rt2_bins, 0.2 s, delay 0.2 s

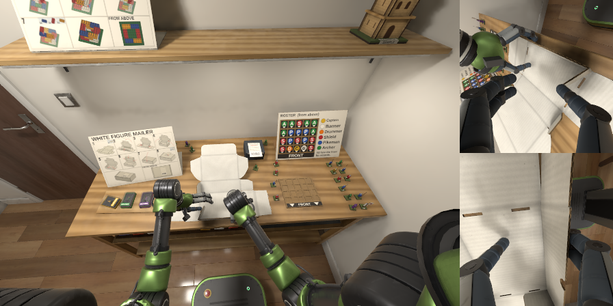R 440 -59 37, -10 0 -100, -100 3 10, 74, tips 0 -54 146, 12 37 147, -12 37 147. L 457 78 126, 15 -70 -70, -14 68 -72, 64, tips 0 41 146, 12 -40 147, -12 -39 147. Base. Head -5 50. Camera 112 -7 893, 64 -6 -77, -10 -100 0

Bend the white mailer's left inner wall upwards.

0 134 128 154 127 109 128 133 128 119 129 128 130 130 128 131 129 122 161 130 126 128 159 125 128 128 128 128 128 128 128 128 128 128 128 128 128 128
